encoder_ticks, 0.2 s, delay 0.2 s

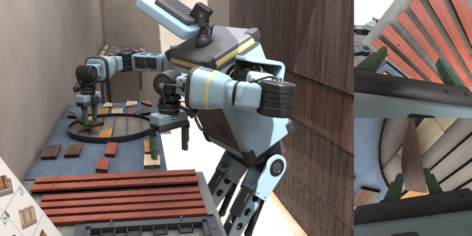R joints 115 64 -91 107 89 -88 98, 476 -351 67, 0 0 -100, -82 -57 0, 47. L joints 126 70 -92 121 97 -95 -24, 417 333 133, 0 0 -100, 97 26 0, 110. Torso joints 415. Base. Camera 946 1463 583, -42 -86 -27, -90 45 -2
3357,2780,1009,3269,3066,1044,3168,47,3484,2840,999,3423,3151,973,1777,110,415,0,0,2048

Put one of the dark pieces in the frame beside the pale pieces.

3341,2810,1024,3111,3057,1047,3466,38,3484,2840,998,3423,3151,972,1777,110,415,0,0,2048
